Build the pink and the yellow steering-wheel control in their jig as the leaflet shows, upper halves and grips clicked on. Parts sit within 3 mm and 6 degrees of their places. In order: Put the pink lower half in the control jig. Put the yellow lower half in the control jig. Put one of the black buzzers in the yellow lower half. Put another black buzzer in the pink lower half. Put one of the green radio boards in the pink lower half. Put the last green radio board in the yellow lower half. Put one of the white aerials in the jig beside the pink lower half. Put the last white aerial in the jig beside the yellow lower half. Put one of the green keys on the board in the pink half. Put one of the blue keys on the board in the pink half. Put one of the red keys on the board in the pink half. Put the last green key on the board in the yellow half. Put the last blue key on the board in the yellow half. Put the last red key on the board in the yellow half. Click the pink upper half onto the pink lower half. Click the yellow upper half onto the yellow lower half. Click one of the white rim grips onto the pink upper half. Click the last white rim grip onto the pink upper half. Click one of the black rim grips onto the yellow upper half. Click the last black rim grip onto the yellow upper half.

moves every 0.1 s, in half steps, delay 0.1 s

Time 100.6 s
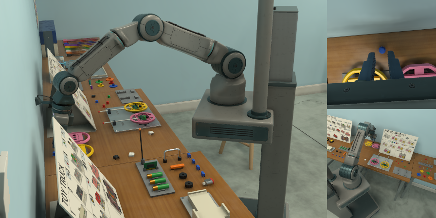C522 R399661573474596492472500596022e484567616

hold
R498506501
R494512501
R491524500
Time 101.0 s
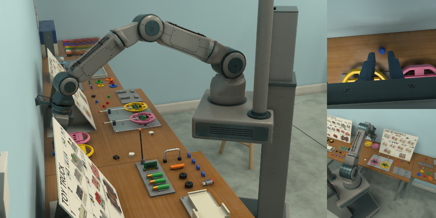C522 R399662573474596492472500596022e484567616

R491532500
R493530499
R495518498
R497508499
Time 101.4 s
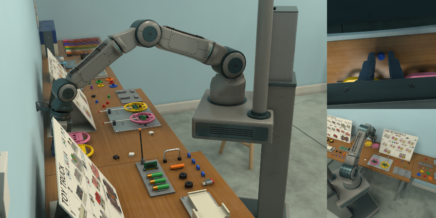C522 R397668573474596492472500596022e482572615

R500502500
hold
R500500500500500500486
R500500500
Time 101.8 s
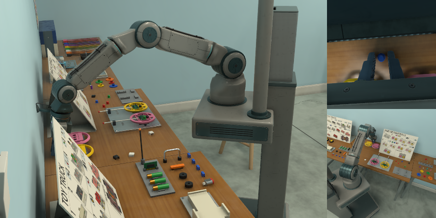C522 R397668573474596492472500596016e482573615

R501500502500500500496
hold
R500500500500500500495
hold
hold
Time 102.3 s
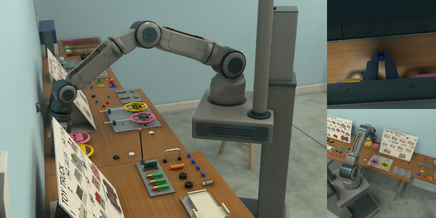C522 R397668573474596492472500596011e482573615

hold
R503490501
R508478503500502500500
R515460508500504500500
R527450516500508500500
